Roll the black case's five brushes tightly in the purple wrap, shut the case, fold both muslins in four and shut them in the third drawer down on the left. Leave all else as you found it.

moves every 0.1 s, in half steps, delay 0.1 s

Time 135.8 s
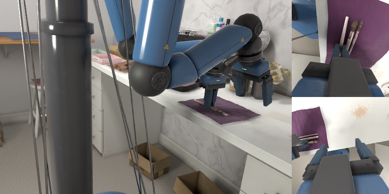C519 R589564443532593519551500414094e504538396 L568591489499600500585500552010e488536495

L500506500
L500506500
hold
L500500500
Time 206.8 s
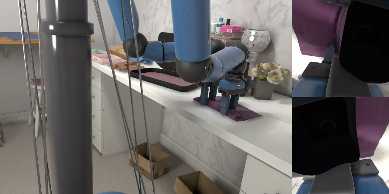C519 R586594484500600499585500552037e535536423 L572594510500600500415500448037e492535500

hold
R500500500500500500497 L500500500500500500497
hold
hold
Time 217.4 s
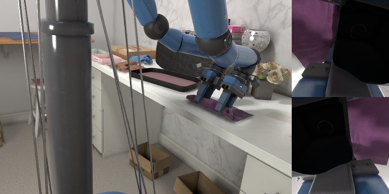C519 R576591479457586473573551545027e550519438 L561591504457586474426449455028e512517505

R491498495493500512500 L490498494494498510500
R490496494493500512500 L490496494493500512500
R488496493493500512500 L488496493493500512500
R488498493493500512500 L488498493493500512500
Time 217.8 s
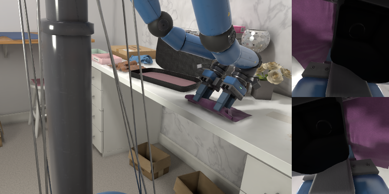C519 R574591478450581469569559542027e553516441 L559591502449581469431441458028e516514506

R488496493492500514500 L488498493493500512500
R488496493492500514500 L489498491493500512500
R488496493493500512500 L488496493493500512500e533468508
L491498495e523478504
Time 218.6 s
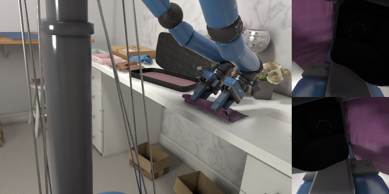C519 R571590475440571463560571537027e558510446 L556590500440571463440429463028e524507508

hold
R500500500500500500509
hold
R498498499
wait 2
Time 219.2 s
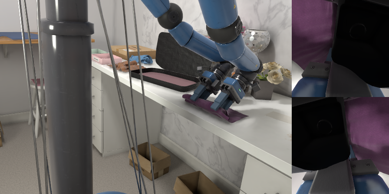C519 R571590475440571463560571537035e558510446 L556590500440571463440430463028e524507508

hold
hold
hold
R498500499 L500498500500500500497
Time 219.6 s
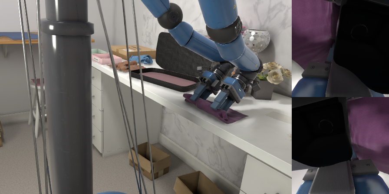C519 R571590475440571463560571537035e558510446 L556590500440571463440430463026e524507508

hold
hold
R498498499
hold
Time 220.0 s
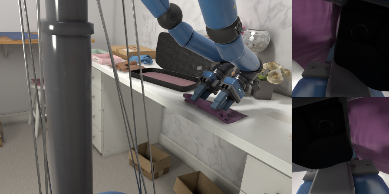C519 R571589475440571463560571537036e558511445 L556590500440571464440430463026e524507508

hold
hold
hold
R510490503500500500503
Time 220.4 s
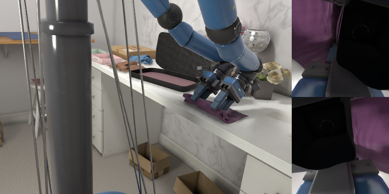C519 R570589475440571463560571537036e557511445 L556590500440571463440430463026e524507508

R518480509500500500509
R528480516504500493500
R533486519508500486505
R524490514510500483500
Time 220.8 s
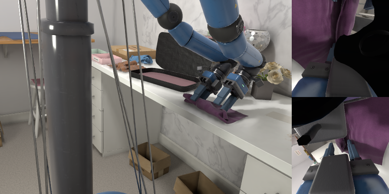C519 R575586478442574465563568538047e559510446 L556590500440571463440430463026e524507508

R514492508514500480500
R509494505514500480500
R507494504512500479500
R500496500513500478500
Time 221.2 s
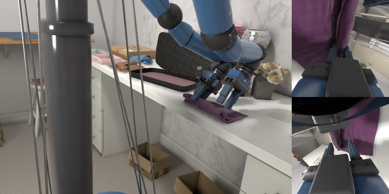C519 R579584480454584473572554544047e553516440 L556590500440571463440430463026e524507508

R490496497513500478500
R486496492513500478500
R486496492513500478500
R486496492513500478500
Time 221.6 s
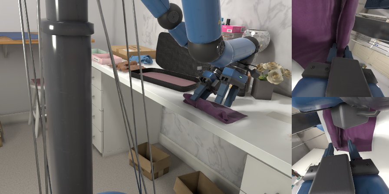C519 R577583479470594482580535549047e543523431 L556590500440571463440430463026e524507508

R486496492514500476500
R488498493514500476500
R491500495514500476500
R493502496515500474500
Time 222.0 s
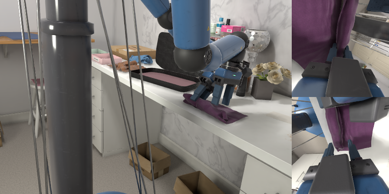C519 R574583477488599493584514552047e532528421 L556590500440571464440430463026e524507508

R491502495515500474500
R491500495515500474500
R491498495515500474500
R491500495515500474500
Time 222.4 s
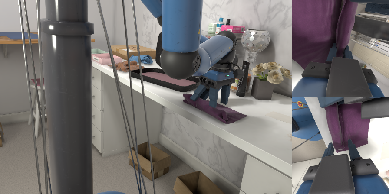C519 R573583476508600504585491552047e523530410 L556590500440571464440430463026e524507508

R493500496517498475500
R494500494518500474500
R495502497515500474500
R495504497515500474500
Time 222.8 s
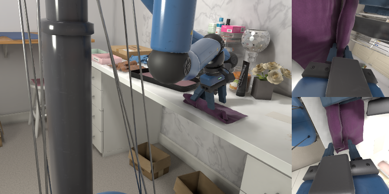C519 R571583475528595517581468549047e515530398 L556590500440571464440430463026e524507508

R497502498515500474500
R495502497515500474500
R495500497514500476500
R497500498509500485500
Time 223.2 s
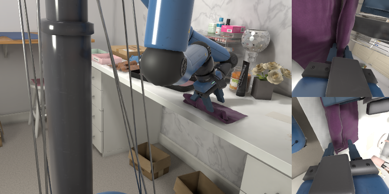C519 R570584475545585527572447545047e511529387 L556590500440571464440430463026e524507508

hold
hold
hold
R500504500495500509506
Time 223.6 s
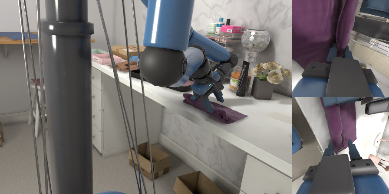C519 R570583475549582529570443543047e510528384 L556590500440571464440430463026e524507508

R500506500491500518500
R502506501490500520500
R500506500489500519500
R500506500488500521500
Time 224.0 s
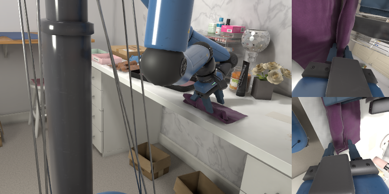C519 R570585475539589524576454546052e511529388 L556590500440571464440430463026e524507508

R500506500488500521500
R502506501489500519500
R500506500490500517500
R502508501493500512500
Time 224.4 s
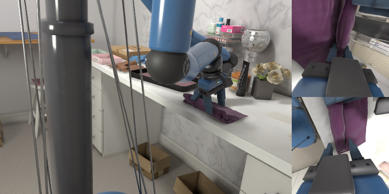C519 R570586475525596516582471550053e514530396 L556590500440571464440430463026e524507508

R502514501
R503516502
R503516502
R503514502
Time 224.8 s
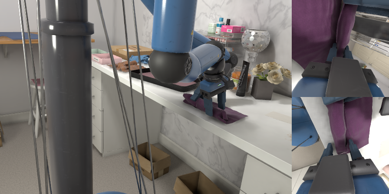C519 R571590475521597514583475550053e516530399 L556590500440571464440430463026e524507508

R503514502
hold
hold
hold
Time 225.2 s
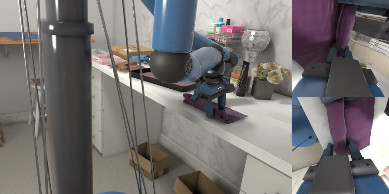C519 R571592475521597514583475550053e516531400 L556590500440571464440430463026e524507508

hold
R499500502499500497497
R499502502
hold
R500502500500500500497
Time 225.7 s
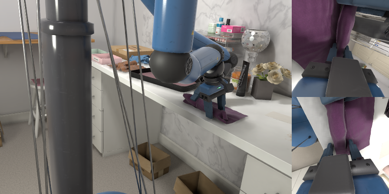C519 R571592476522596514582474550050e516531400 L556590500440571464440430463026e524507508

hold
R500498500500500500497
hold
R500500500500500500497
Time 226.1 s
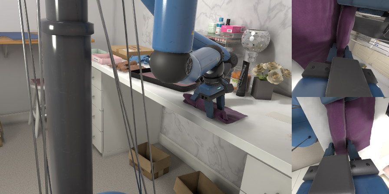C519 R571592476522597513582474550044e516531400 L556590500440571464440430463026e524507508

hold
R500500500500500500497
hold
R500500500500500500497
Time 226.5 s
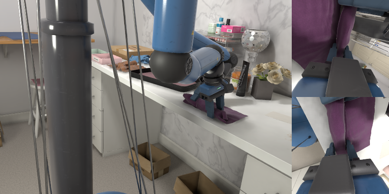C519 R571592476522597513582474550038e516531400 L556590500440571464440430463026e524507508

hold
hold
R500500500500500500497
hold
